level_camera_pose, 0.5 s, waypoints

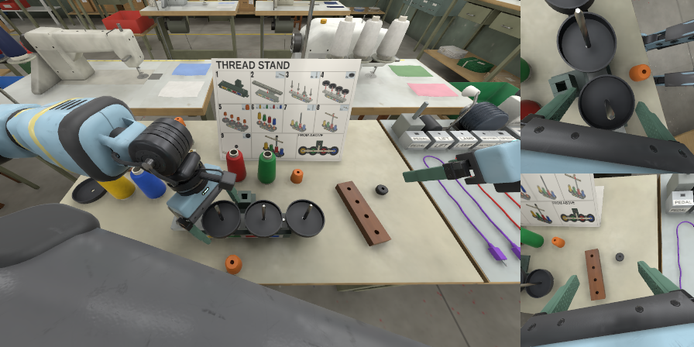R 343 268 209, -13 87 47, 96 0 27, 104. L -92 390 164, 29 94 -16, -49 0 -87, 105. Base. Head 17 53. Camera 1220, 0 80 60, 100 0 0
R586567302487587547596500527104 L477598291529594484451500413105 B500500500 E500500

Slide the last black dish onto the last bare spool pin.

L474591292529594484451500413110
